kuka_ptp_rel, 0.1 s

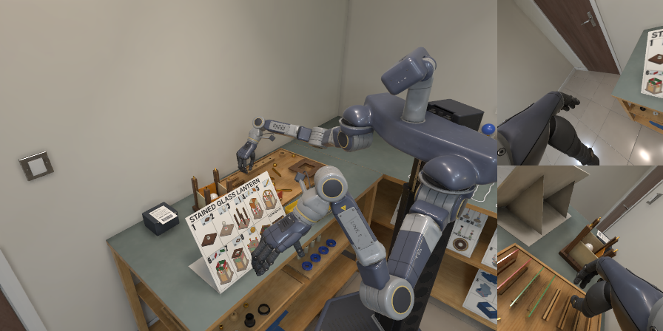R joints 86 67 -63 50 92 -83 -75, 408 -604 143, 2 0 -100, 85 52 2, 20, tips 15 30 124, 24 64 125, 6 64 125, -10 40 66, -21 39 60. L joints 28 69 -32 98 36 -115 25, 534 209 362, 0 0 -100, -100 0 0, 96, tips 15 12 123, 21 -106 124, 4 -106 125, -13 -107 122, -28 -104 102. Torso joints 579. Base. Camera 733 759 963, -20 -84 -49, -96 26 -4

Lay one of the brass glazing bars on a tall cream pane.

R: PTP_REL {A1 0.84, A2 -0.40, A3 0.23, A4 -3.44, A5 -0.34, A6 -1.35, A7 -5.41}
R: GRIP(19.4)
